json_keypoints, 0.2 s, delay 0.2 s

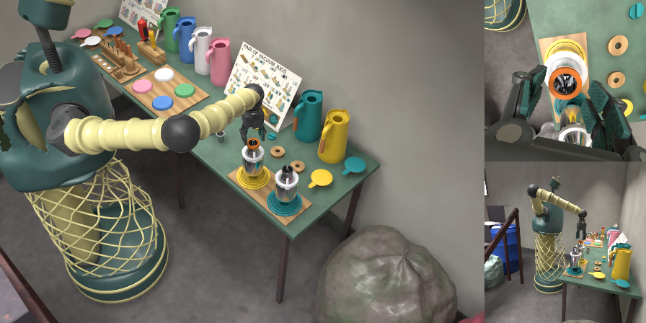R 758 -161 272, 0 0 -100, 99 12 0, 63. Base. Camera 471 -1505 1665, 12 65 -75, 98 -19 -1
{"arm": {"points": [757.2, -161.4, 391.5, 716.4, -166.0, 271.4, 798.7, -156.0, 271.7]}, "base": [0.0, 0.0, 0.000]}

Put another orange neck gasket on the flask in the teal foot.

{"arm": {"points": [727.1, -102.4, 402.2, 683.1, -110.1, 281.7, 774.0, -93.7, 282.8]}}
